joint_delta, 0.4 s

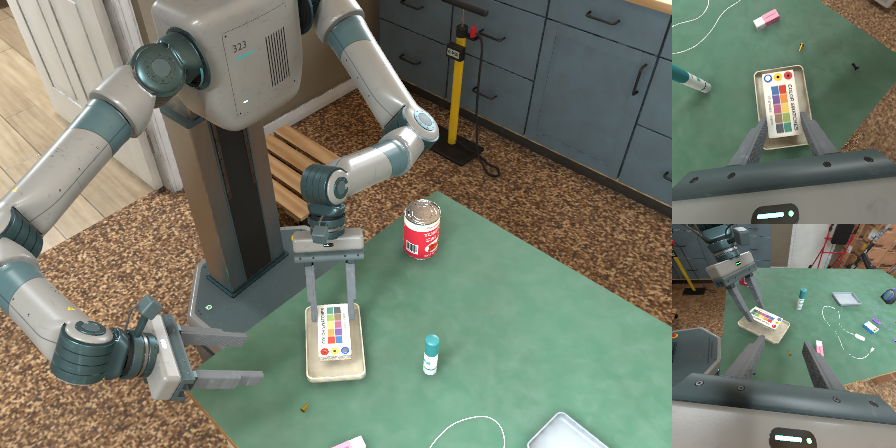R joints 40 75 -32 82 -53 76 -71, 592 -494 170, 31 74 -60, 92 -39 0, 70. L joints 62 -11 -71 85 -137 90 39, 571 -273 52, 29 -30 -91, -70 -71 1, 59. Torso joints 662. Camera 1121 -782 1019, -51 50 -70, 73 68 -6

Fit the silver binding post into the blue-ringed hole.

R506503496508484497513500 L494502495498495492500490
